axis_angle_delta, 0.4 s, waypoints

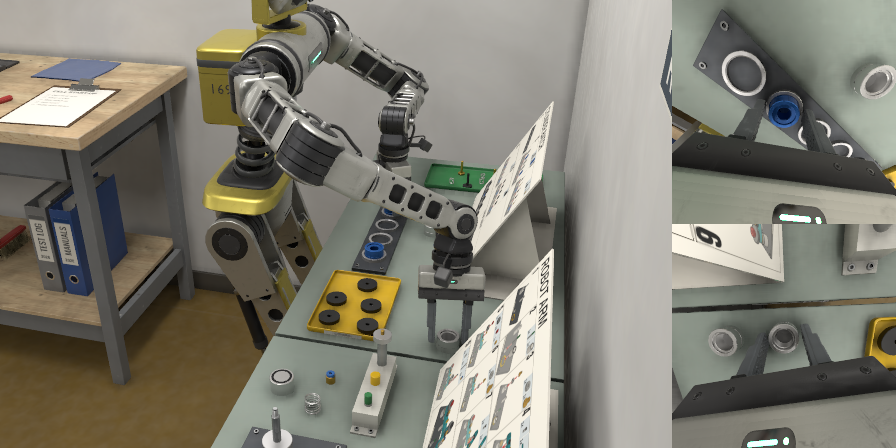R 440 -410 26, 3 -26 -97, -99 -12 0, 46. L 274 50 32, 1 0 -100, 46 -89 0, 52. Base. Camera 476 -1458 821, -19 85 -48, 98 21 -1

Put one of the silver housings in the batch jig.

right position: 0.0 0.0 0.6; rotation: -0.13 0.22 0.97 0.5; gripper: 2.9
left position: 0.0 0.0 0.6; rotation: -0.24 0.97 -0.02 0.7; gripper: 5.2
base: 0.0 0.0 0.0
